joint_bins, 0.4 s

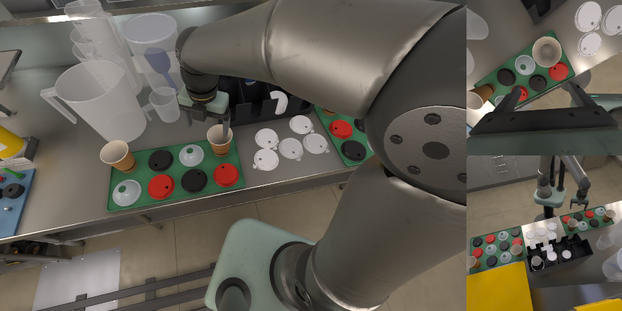R joints -46 10 10 109 0 60 51, 293 361 232, 0 3 -100, 8 -100 -3, 97. Torso joints 497. Base. Head 20 60. Camera -5 173 672, 47 17 -87, 35 -94 0

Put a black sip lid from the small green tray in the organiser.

113 143 138 157 123 81 142 225 128 128 128 128 128 128
